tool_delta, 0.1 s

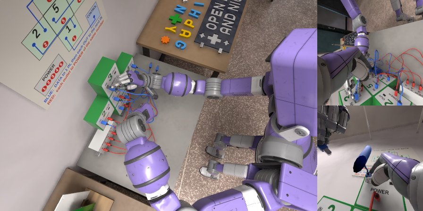R -193 720 355, -91 -2 -40, 1 -100 2, 1, tips 16 36 124, 16 58 126, 7 45 63, -10 43 56. L -95 735 240, -51 80 32, -78 -27 -56, 3, tips 14 -35 124, 16 -59 126, 6 -45 63, -10 -44 55. Base. Camera 1094, -1 93 36, 100 1 0

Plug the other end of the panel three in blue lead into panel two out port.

R499499502500500500499t502521492i504480492r500500500 L500500501500500500497t501488496i502512496m500500500r500500500 B500500500
